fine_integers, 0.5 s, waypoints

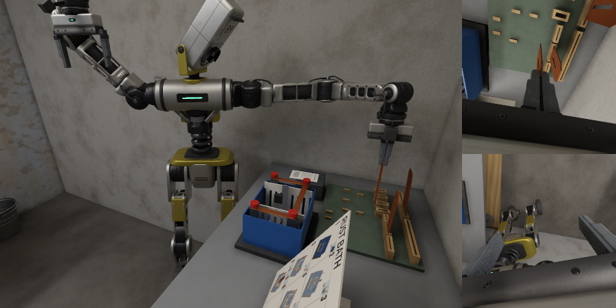R 314 -255 564, 0 0 -100, 0 -100 0, 110. L 331 626 261, 8 -1 -100, 41 91 2, 1. Base. Camera 1059 177 601, -92 -4 -39, -3 100 -2
31352,-25473,56424,31408,-27,3,11000,33081,62647,26066,6380,29970,108,144,0,0,0

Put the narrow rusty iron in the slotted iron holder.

31354,-25491,56422,31419,-27,15,11000,33239,46522,33322,6166,28492,-142,9,0,3,0
